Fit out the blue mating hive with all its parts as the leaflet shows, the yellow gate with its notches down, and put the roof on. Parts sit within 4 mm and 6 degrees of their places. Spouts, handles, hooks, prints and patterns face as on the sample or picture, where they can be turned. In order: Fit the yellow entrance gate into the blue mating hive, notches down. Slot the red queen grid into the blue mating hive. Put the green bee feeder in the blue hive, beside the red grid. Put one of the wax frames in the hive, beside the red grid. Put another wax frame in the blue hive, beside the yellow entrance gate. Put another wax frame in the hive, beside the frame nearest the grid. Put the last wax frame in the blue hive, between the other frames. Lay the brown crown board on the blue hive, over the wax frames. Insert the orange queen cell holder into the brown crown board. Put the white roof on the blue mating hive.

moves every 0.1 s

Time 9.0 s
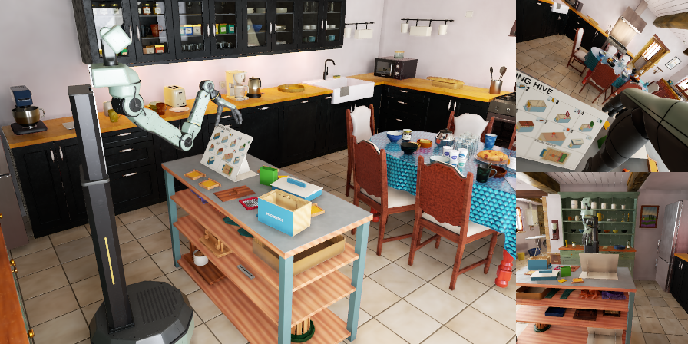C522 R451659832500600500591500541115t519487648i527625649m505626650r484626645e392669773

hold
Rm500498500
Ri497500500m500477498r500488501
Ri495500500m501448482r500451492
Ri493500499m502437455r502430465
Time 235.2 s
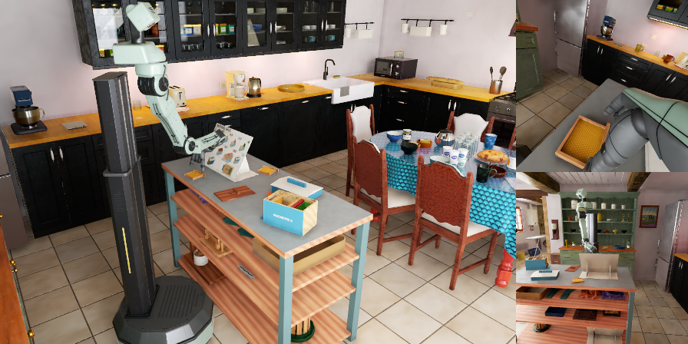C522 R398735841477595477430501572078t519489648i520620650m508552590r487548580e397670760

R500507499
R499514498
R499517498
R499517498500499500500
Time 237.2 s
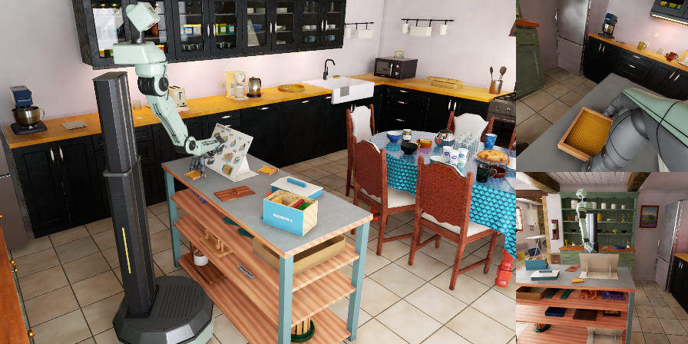C522 R397745840477595477430501571064t520498649i520611650m508552590r487548580e397670761

Rt500523501i501478501m500499496r500500496
R500500500t501526501i502475501
Rt501527500i502474500m500500496r500500497
Rm500500496r500500497
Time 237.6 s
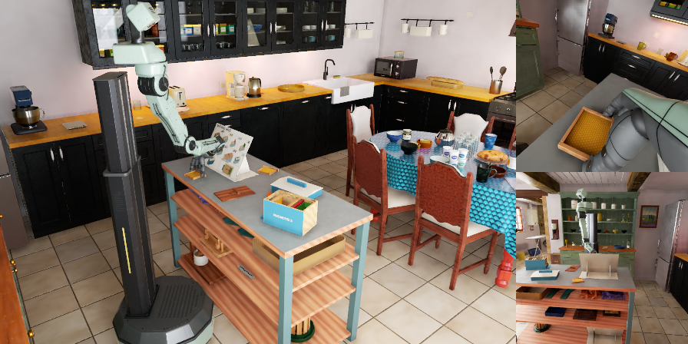C522 R397745840477595477430501571061t519500649i520610651m508552585r487548575e398670761

Rm500500496r500500497
Ri501473499m500500496r500501497
Rm500500496r500501497
hold
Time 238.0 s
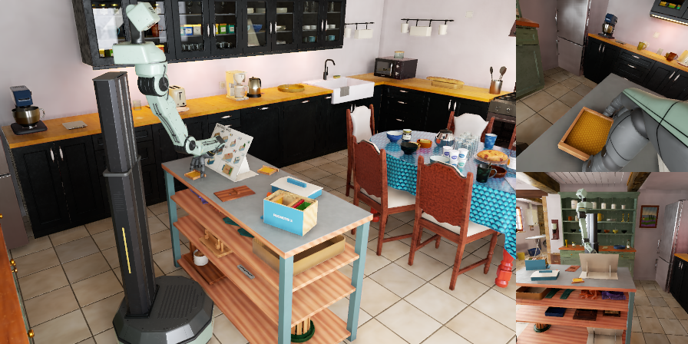C522 R397745840477595477430501571061t519500649i519610650m508552580r487549571e398670761

Rm500501497r500501497
R500497500
R501491500
R505484495499503497500t501527500i502474500m500501499r500502499
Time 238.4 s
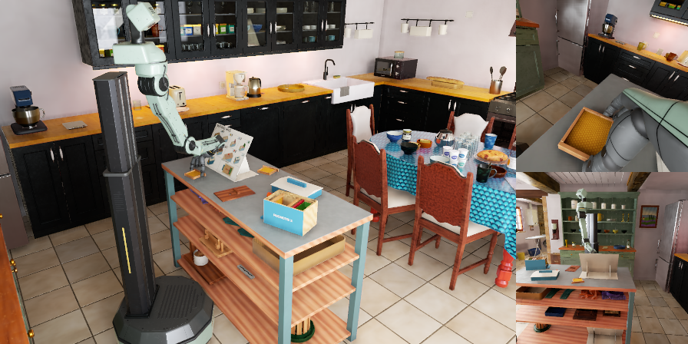C522 R397743840477595477430501571062t520500649i519609650m508553577r487550568e397670761

R511481489498507494500
R517480483497509491500
R523482477496511488500
R527485473495513486500
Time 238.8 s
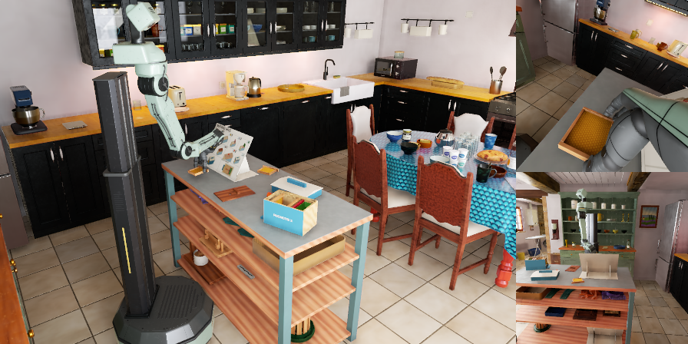C522 R405735833487596476441512580062t520500649i519610650m508554576r487552568e393675750

R531487469494514483500
R535486465494515480500
R537485462495515479500
R538485460495515478500
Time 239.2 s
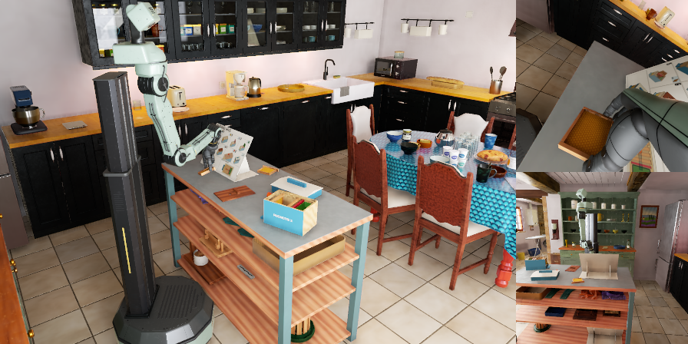C522 R422728818508595470467531589062t520501649i519610650m508554576r487552568e387680738

R539486460495514478500
R539487461496514478500
R539489461497514477500
R539490460497514477500
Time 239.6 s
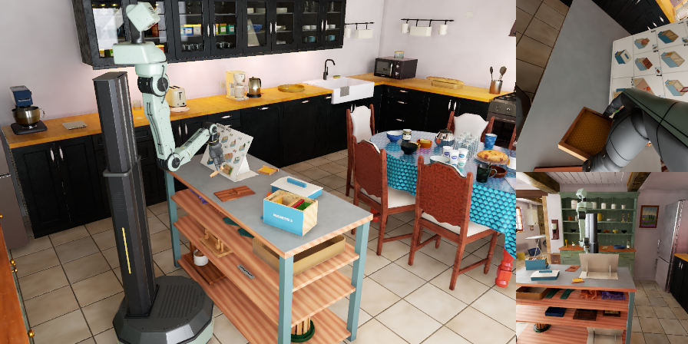C522 R440722800530587461500540591062t520501649i519610650m508554576r487552568e381682726

R539492459496514478500
R540494459496514478500
R540497459497515478500
R540499459497515477500
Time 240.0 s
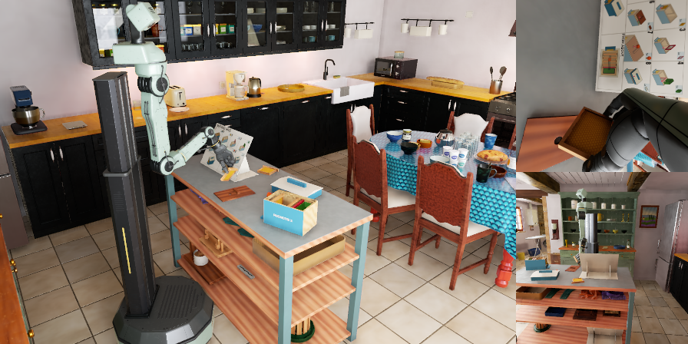C522 R458719781546573449534538586062t520501649i519610650m508554576r487552568e375682717

R539503458497515476500
R538506458497515476500
R536509458498514476500
R535513458498514476500
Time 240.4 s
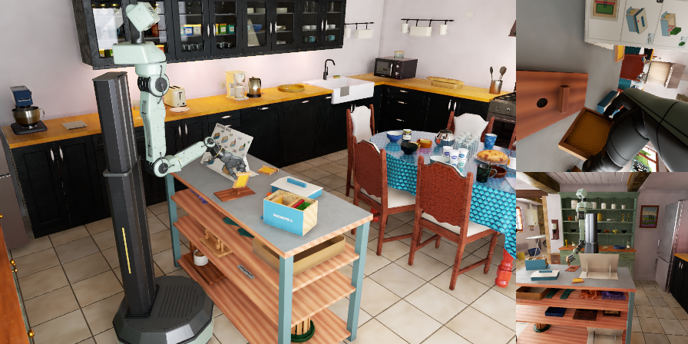C522 R476720762554554436564523573062t520501649i519610650m508554576r487552568e370682712

R531516462498512479500
R526517468498510482500
R519517477498507486500
R513517485499504490500
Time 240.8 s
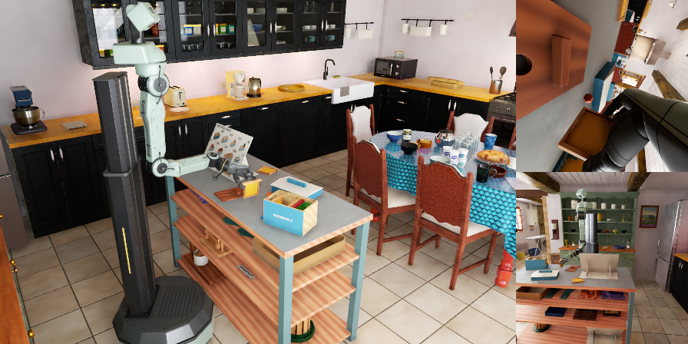C522 R487726747555538426579504561062t520501649i519610650m508554576r487552568e370682714

R507514491499503494500
R503510496
R501505499
hold
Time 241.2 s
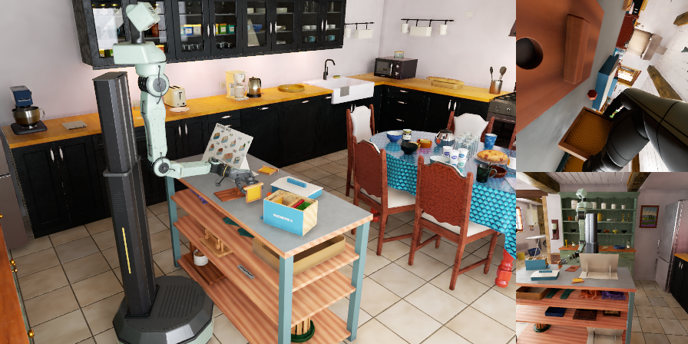C522 R489730744555534424581500558062t520501649i519610650m508554576r487552568e372682715

hold
hold
Rt500527500
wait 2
R500505499
R500509499500499499500
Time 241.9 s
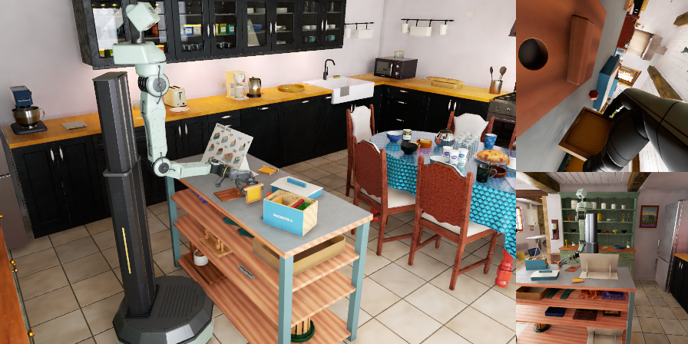C522 R489731744555534424581500559062t519501649i519610650m508554576r487552568e372682715

R500508499
R500506499
hold
hold
hold
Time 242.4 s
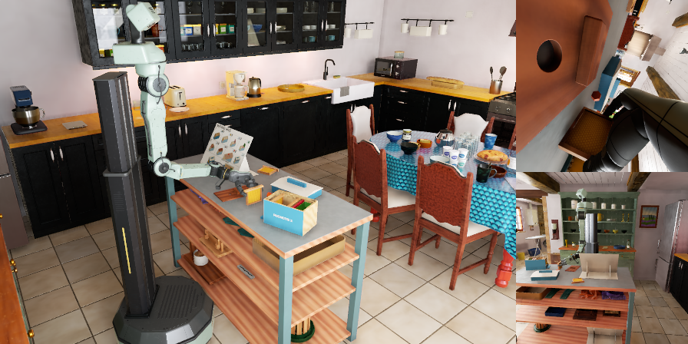C522 R490733744556534424581500559062t519500649i519610650m508554576r487552568e372682715

Rt500513501i501487501
Rt499500500i500499500
Rt500499500i500501500
hold
Rt501500500i500501500
Rt500499500
Rt500495500i500505500m500500501r500500501
Rt500493500i500508500m500499506r500498505
Rt500496500i500506500m500500507r500499506
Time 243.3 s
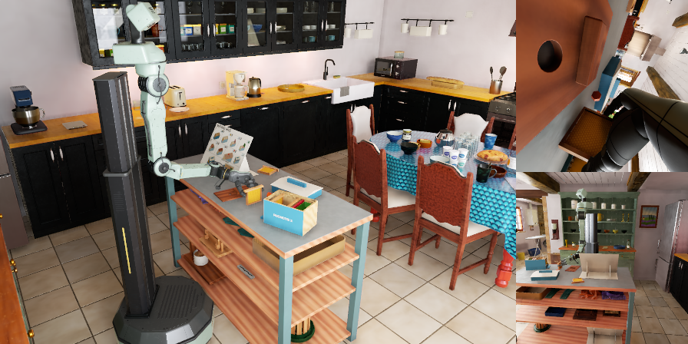C522 R490734744556534424581500559073t519493649i519618650m508553578r487551569e372682715

Rt501499500m500500507r500499506
R498500503m500500507r500499506
R494499508m500499506r500498505
R492498512r500498504
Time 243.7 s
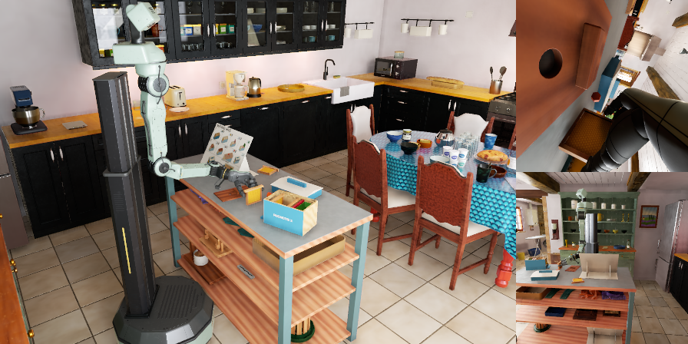C522 R488733745556534424581500559075t520492649i519620650m508553588r487549578e372682715

R490498514
R492498511
R496499505
hold
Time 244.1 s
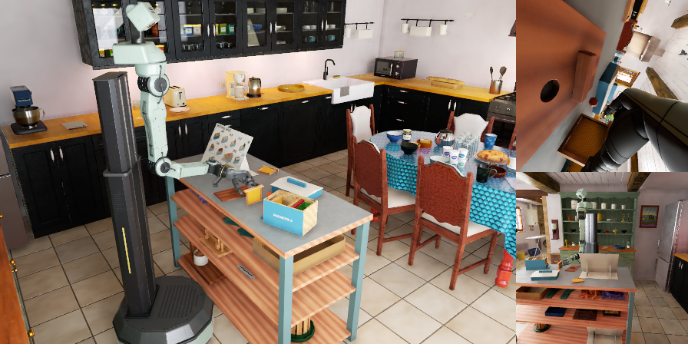C522 R485733750556534424581500559075t520492649i519620650m508552589r487548580e373682715

hold
hold
hold
R496498506501501500500t500503500i501498500
R493495511503503499500t500507500i501495500
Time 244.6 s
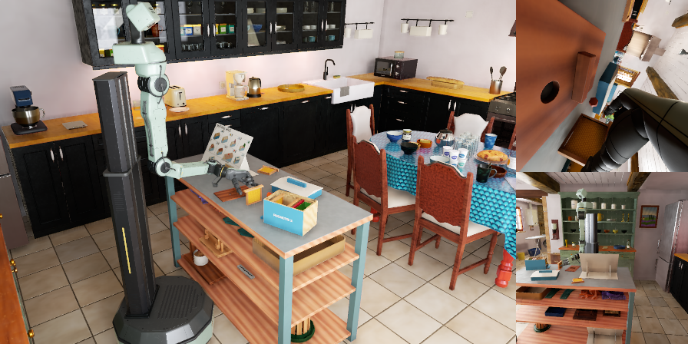C522 R484732751555535424581499559073t520493649i519619650m508552589r487548580e373682716

R493491512508508498500t500509500i500493500
R495489510513514498500t500510500i500496499
R498486506516518497500t500510500i500497498
R501484502518519496500t500510500i500496499
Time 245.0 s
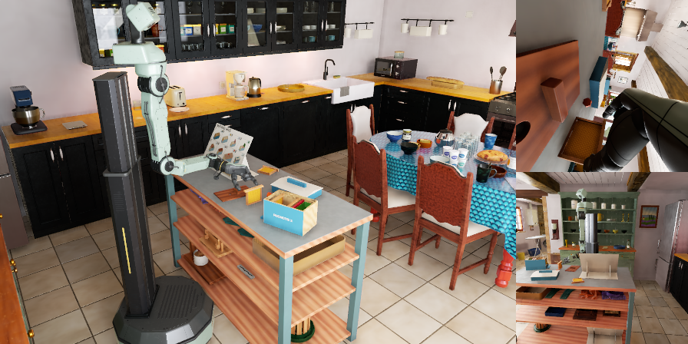C522 R481728755542546422590487541056t520505649i520609651m508552589r487548580e377682720

R504483499519520496500t500510499i500493499
R505483495519521496500t500509500i500491500
R506483492519521496500t500509500i500490500
R507483491519520496500t500510500i500489500
